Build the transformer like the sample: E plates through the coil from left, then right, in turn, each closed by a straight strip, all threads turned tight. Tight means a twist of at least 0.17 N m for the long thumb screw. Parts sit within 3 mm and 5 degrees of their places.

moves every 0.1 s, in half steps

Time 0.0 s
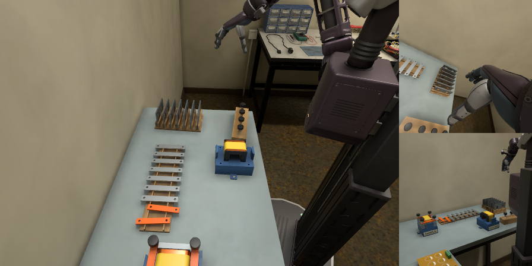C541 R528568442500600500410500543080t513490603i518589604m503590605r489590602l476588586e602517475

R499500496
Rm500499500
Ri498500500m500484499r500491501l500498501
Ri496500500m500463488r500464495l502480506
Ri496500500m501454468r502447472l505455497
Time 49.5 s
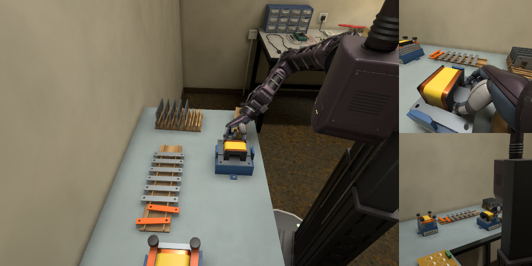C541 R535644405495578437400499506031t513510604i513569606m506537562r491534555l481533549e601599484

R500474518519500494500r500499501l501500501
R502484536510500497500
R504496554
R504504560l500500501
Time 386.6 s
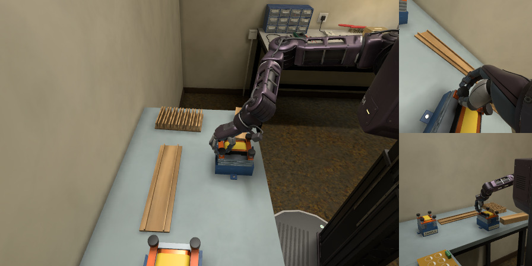C541 R521634385500600500401500515019t508524604i522555605m505558604r492536547l482535543e573572442

R498500498500460500500t501493500i500507500m500507500r500500501l500500501
R500500498500422500500t503491501i500509500m500507501r500500503l500499503
R500498500500398500500t504492501i499506500m500502501r500497504l500499502e517466548
R502498500500394498500t503497500i498502500r500499505l501498504
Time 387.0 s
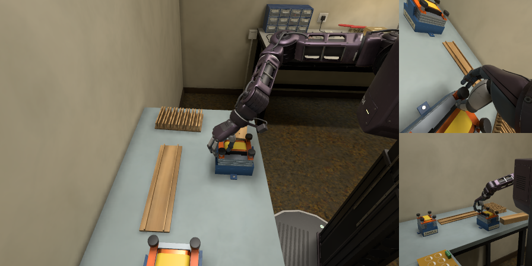C541 R521634385501600501407501464034t512516604i521563605m505564605r492534550l482534545e575569448

R502498500500404500500t502498500l500500503
R500498498498418500500r500500503
R498498498498426500500r500499502l500500501
R498498496498426500500r500500502l500500501e508556503
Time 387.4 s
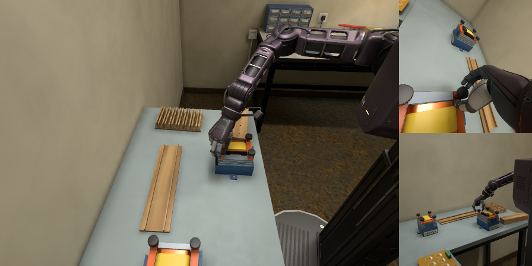C541 R521634385501600501440501420035t513515604i520563605m505562605r492533554l482534548e575564450

R500500496498422502500t499500500e510588495
R502500500500416500500t499509500i500491500m500490500r500500501l501499502
R502500502500404500500t499512500i500488500m500488500
R502498500500410500500i500492500m500494500
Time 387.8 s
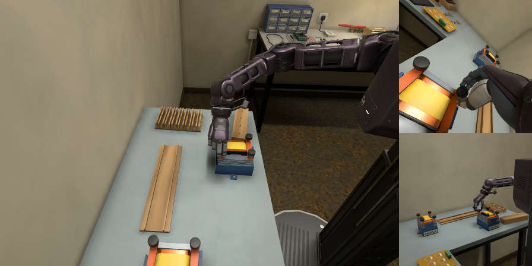C541 R521634386501600500495500400019t512523605i520556606m505555606r492534555l482533550e575578444

R502500500498444500500t500504500i500499499m500500499
R502500502500478502500t501508497i499494498m500494497l500500499
Rt501520492i498488496m500488495r500500498l500500498
R504500502502510502500t503529487i497482494m499483493
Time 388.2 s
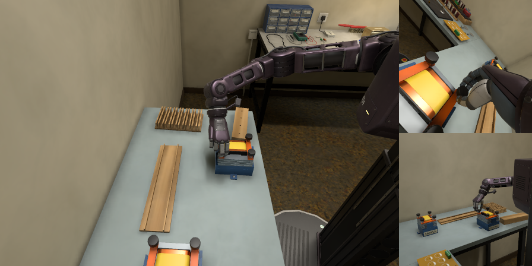C541 R521634386500600500511500401017t513525604i520555605m505554605r492534554l482533549e573580438

R504498502502538500500r500500497l501500498
R504498502502564500500l501500498
R502500502502576500500t504528487m501485493r500500498
R502500502500578502500r500500498l500500498
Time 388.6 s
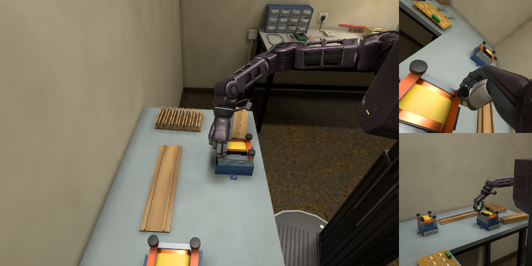C541 R521634385501600501471501404016t507526603i520553605m505555606r492533552l483533547e576578447

R502498502500580502500
R502498502500580502500t511528488i498486495m499482492r500500498l500500498e505450526
R502500502500578500500
R504500502500578500500t514527488m498481491r500501498l500501498
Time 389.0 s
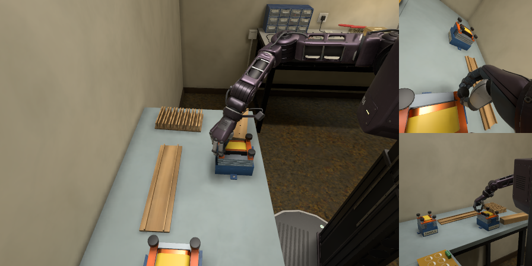C541 R522634385501600501427501431015t505526603i521552605m506556606r492533549l482533544e577571452

R504500502500578500500t515526489i497488496m498482492
R504498500500580502500t516524490
R504498500500580502500m499483492r500501499l500501499
R504498498500580502500t516523490i496488495e489522469
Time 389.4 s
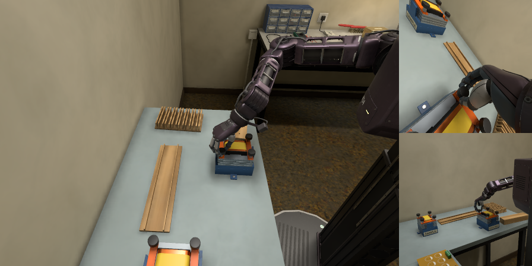C541 R522634385500600500404501471015t507526603i522552605m505555606r492534548l482534543e577575450

R506498497500580500500t515523491e481508458
R504498498500568500500t516522491m500484493r499501499e477488454
R504498498502542500500t515524489i496487495m500483492
Rt515526489m499482492
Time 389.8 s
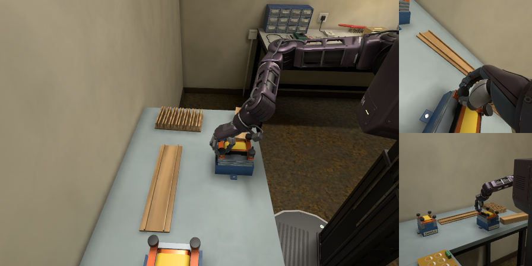C541 R521634385501600500401500514016t509526604i521553605m505555606r491535547l482535543e573574442

R506498499t516526488i496486495r500501500
Rt514528487i496484494m500481491
Rt512524490i497486495m501484493
R504498500t505510497i499494498m499493497
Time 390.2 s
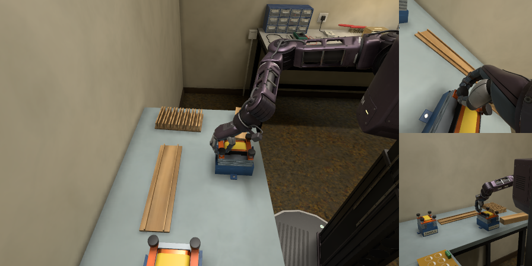C541 R522634385501600501401500514016t510526604i521554605m506555606r491536547l482535543e573574442

R502498496t499500500i500500499m498500500r500499500e498490498
R500500498t499497500i499502500m499503500e495486494
R498500500500500502500t500495500i499504500m499504500
R498500500500468500500t502491500i500509500m500508499r500499502l500499503
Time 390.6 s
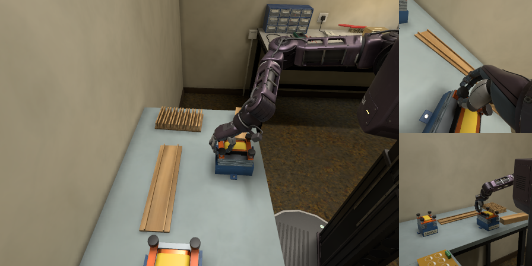C541 R521634385500600501401500513024t509521604i521557605m504559606r492535547l482535543e573572442

R500500498500428500500t503492500i499507500m501505499r500499505
R502498500498400500500t503496501i499504500m501502500l500499505e520474552
R504498500498394500500i499500500
R502498500500404500500r500500502
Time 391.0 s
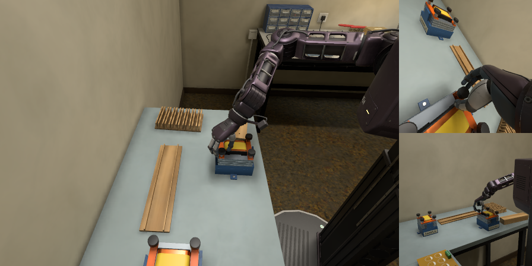C541 R522634385501600501413501451034t514516605i520563605m505563606r492534552l482533548e576568449

R500500498500416500500l500500501
R498500498500424500500m501500500r500500502l500500501
R498500498498426500500e506542503
R498498498498422500500t498500500r500500502l501500501e510586495
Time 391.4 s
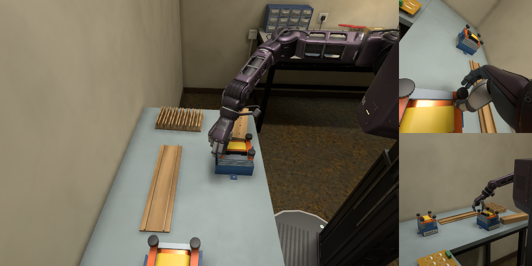C541 R521634385501600501449501414034t513516605i520563605m506563606r492534554l481533549e576567450

R502500500498418500500t499506500i500495500m500494500l501499501
R502500502500408500500t500506500
R502500500500406502500t501506500i500495500m500494500
R502498498498436500500t501505500i500495500m500494500
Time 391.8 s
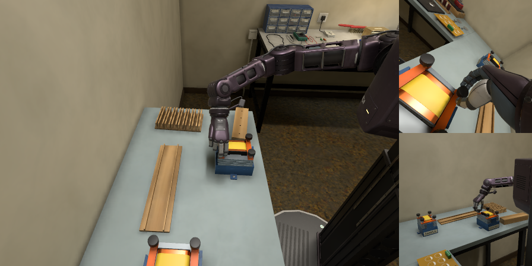C541 R521634386501600500499500400023t512522605i520558605m505557606r492534555l482533550e574579442

R502500500500472500500t500505500i500495500m500496500
Rt500500499i500495500m500500499
R502500502502506502500t500508498i499497499m500495498
R502500502500532502500t502520493i498491497m499488495r500500498l500500498
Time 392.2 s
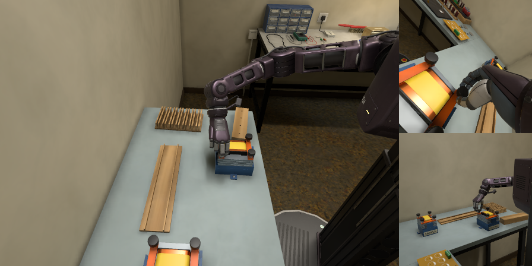C541 R521634386500600500508500400019t513524604i520555606m505555605r492534555l482533550e573580439

R502500502500560500500t503530487i498485494m499483493
R502498502502574500500t504531486i498485494m499483492r500500498l501500498
R502498502502578502500i497484494m499482492r500500498l501501498e515468551
R502498500500578502500t509529487i497486495r500500498
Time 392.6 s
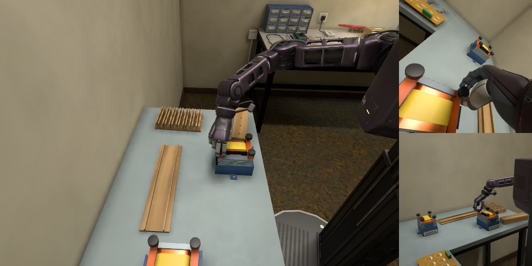C541 R522634386500600501461501408015t506527603i521553605m503555605r492534552l483533547e577577449

R502498500500578502500t512529487m500481491r500500498l500500498
R502498500500578500500t515528487r500500498l500500498
R502498500500580500500
R502498500500580502500t518528487m499479490r500500498l500500498
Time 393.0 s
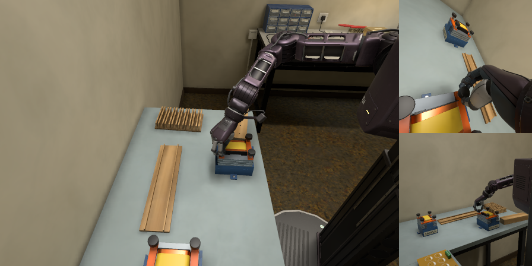C541 R522634385501600501421501439013t502528602i522551604m507556606r492534550l482533545e577571452

R502498500500580502500t520528487i496488495r500500498l500501498
R504498500500580502500
R506498499500580502500t523528487i496487495m494479490r500501498e489524469
R506498497500582502500t524528486m494478489l500501499e481512458
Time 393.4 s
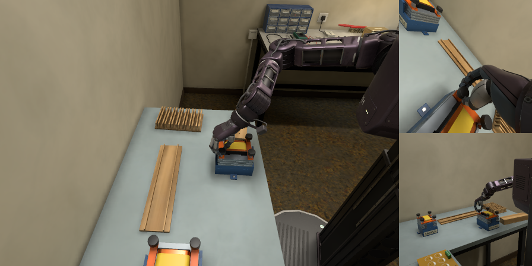C541 R521634385500600500401500487012t502529602i522552605m507555605r492534548l482534543e576576449

R506498497500574500500e477492452
R506496495500548500500i495484493m499482491r499501499
Ri494481491m502490495
R504496485i495477490m502501501r500501500
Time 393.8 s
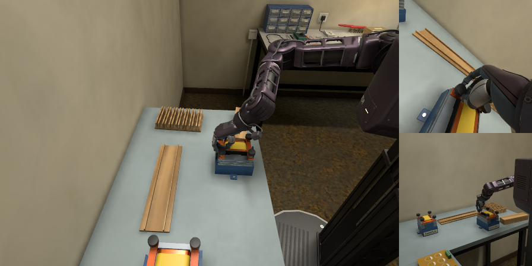C541 R522634387500600500401500515004t508532602i519556605m503541599r491535547l482535542e574575443

Rt518523488i498479492m501499500r500501500
Rt515522489i499481493
Rt508511496i498491497m500498499
R500496480500498500500t499500500i499500500m500501500r500499500e493486491
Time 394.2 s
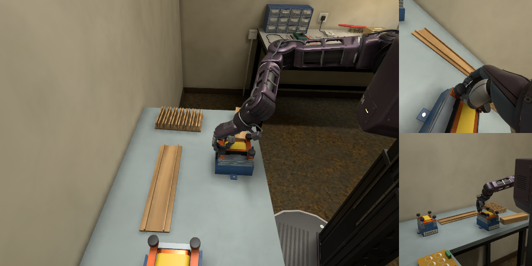C541 R522634387500600500401500516005t507532602i518557605m504542600r491536547l482535542e574575443

R498496480t500498500i500502500m500503500e491478487
R498496482t502496500i499503500m500505501e493480491
R496496484t504487501i500509500m500516503r500500501l500499502e495486492
R496496484t506488502i501507500m501518505r500499503l500499503
